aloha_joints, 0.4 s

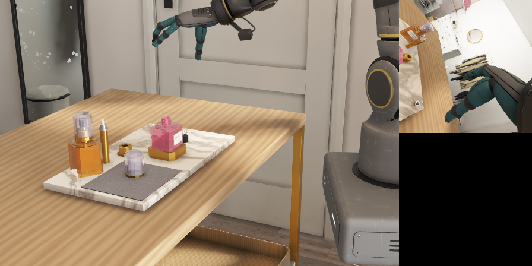R joints 61 8 15 113 85 35 -132, 478 -275 1029, 45 -30 -84, 88 26 39, 81, tips 13 -10 103, 20 89 104, 5 90 105. Torso joints 504. Camera 304 1022 1298, 9 -94 -33, -100 -9 -2
[1.062, 0.139, 0.257, 1.970, 1.481, 0.617, -2.306, 1.00, 0.013, -0.010, 0.103, 0.020, 0.089, 0.104, 0.005, 0.090, 0.105, 0.504]

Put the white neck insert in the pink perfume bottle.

[0.996, 0.295, 0.232, 1.825, 1.226, 0.582, -2.039, 0.71, 0.013, 0.005, 0.104, 0.020, 0.071, 0.105, 0.005, 0.074, 0.105, 0.504]
